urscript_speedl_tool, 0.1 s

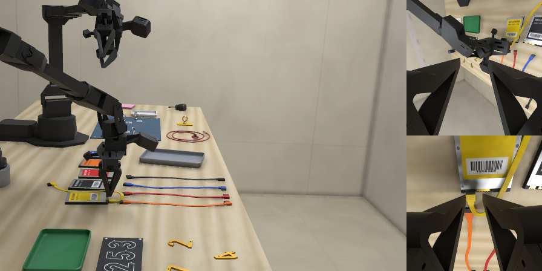R -197 438 1197, 3 100 2, -18 -1 98, 22. L -240 138 1327, 8 65 -76, -2 76 65, 37. Camera 468, 1 23 97, 100 -6 0

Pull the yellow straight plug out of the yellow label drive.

speedl(in_tool([-0.001, 0.002, 0.032, -0.03, 0.00, 0.01]), a=5) # right
rq_move(171) # right
speedl(in_tool([0.000, 0.000, 0.000, 0.00, 0.00, 0.00]), a=5) # left
rq_move(114) # left
